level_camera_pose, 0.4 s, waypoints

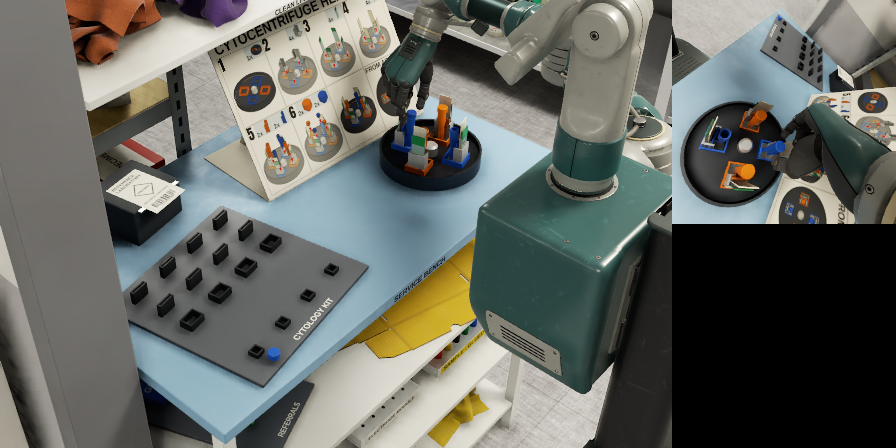R 138 1004 1541, 6 100 6, -69 8 -72, 18, tips 14 23 124, 14 70 126, 7 43 70, -10 39 63, -22 39 57. Base. Camera 1113, 0 64 77, 100 0 0
R534751635506600506431508428018t500500500i500500500m500500500r500500500l500500500 B500500500

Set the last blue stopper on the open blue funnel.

R531744626506600506432508427018m500500503r500501502l500500502
